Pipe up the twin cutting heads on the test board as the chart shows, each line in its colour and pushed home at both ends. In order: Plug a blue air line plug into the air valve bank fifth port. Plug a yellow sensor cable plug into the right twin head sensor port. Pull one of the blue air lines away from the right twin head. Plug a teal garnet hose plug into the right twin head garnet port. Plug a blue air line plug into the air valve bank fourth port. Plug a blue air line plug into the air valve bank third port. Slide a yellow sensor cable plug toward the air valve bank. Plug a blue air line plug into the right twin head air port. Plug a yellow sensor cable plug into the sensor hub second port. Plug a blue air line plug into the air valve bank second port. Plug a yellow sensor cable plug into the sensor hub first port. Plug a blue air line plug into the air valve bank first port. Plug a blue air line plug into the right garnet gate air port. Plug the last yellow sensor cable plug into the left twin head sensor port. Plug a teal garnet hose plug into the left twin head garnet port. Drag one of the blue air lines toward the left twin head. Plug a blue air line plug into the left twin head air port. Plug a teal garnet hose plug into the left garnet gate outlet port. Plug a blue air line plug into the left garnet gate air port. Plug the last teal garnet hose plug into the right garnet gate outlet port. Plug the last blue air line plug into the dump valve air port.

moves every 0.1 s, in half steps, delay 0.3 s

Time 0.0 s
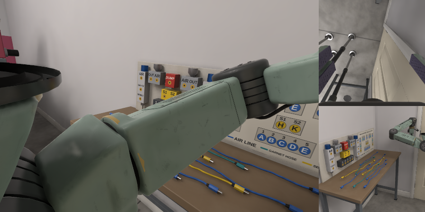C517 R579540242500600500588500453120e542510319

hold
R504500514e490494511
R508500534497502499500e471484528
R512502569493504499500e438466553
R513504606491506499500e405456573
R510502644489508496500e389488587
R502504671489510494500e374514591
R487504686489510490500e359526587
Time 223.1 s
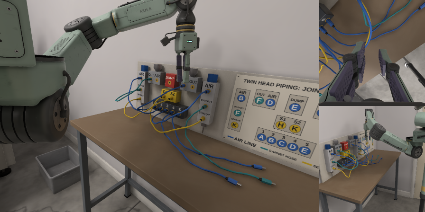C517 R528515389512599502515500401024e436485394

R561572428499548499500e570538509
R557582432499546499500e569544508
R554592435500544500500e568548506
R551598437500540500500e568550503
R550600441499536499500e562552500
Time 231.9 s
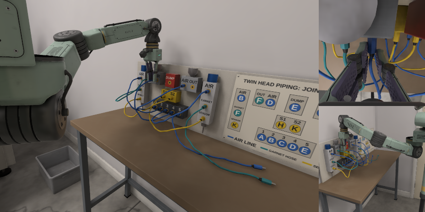C517 R495525454508599510580500441013e422495397

hold
hold
R503502506503498497500
R497502500501498499500
R496500498
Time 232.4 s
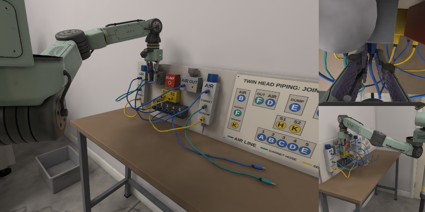C517 R495525455507599510581500441013e424494397

R497500497
hold
hold
R500500500500500500500
hold
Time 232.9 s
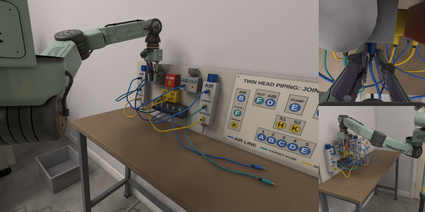C517 R495525455508599511581500441013e422494396

hold
hold
R499500499500500500510
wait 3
R499494499
R493484493499500501500
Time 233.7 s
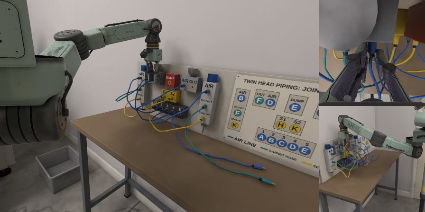C517 R495525455508599511581500441018e422494396

R483472481
R468464462
R463456444e452476474
R479450432e462470473
R513456426e487470480
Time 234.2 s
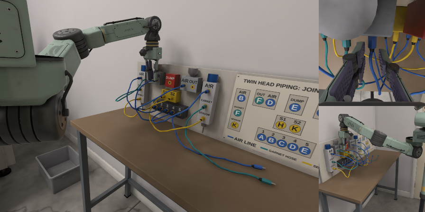C517 R493521452508599511581500441023e419492395

R553472419e516474491
R582488418499506501500e540480502
R593496418500514500500e549484507
R596498415499522499500e555488510
R595498417499528499500e558492510
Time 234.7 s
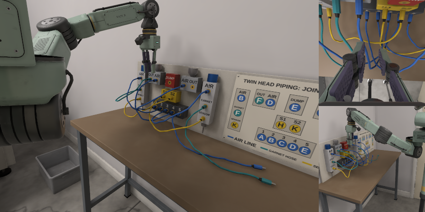C517 R496511434508599511581500441023e417486391

R592498419497532500500e563494510
R593500418499536501500e568496509
R593502418500540500500e572500508
R592506419499542499500e573504506
R590510421499542499500e576506504
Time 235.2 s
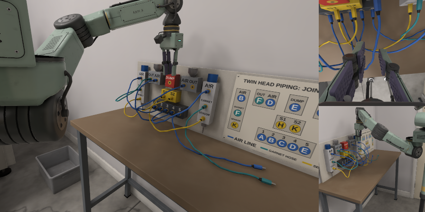C517 R519511413509599508566500425023e433483393

R587514423499542499500e578508502
R586520422500544500500e579512501
R584526423500546500500e581516497
R584534426500544500500e581520494
R581540429499542499500e578524494
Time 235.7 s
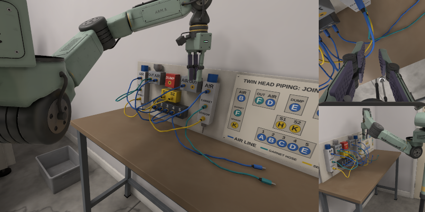C517 R542513392512599504534500406023e453485393

R581548429499544499500e577528492
R577558433500542497500e573534491
R572568437501542499500e571540489
R567578439500540500500e566544489
R562586443499536499500e560546489
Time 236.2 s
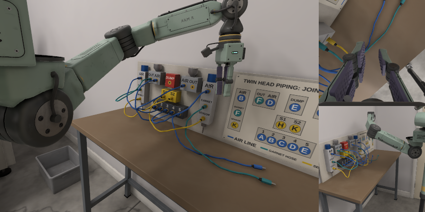C517 R564523374512599499495500400023e474491391

R559594446499534499500e557552489
R558596450500532497500e553552487
R556596452501528499500e556552481
R552596456501520499500e552552480
R543592464500510500500e539548483
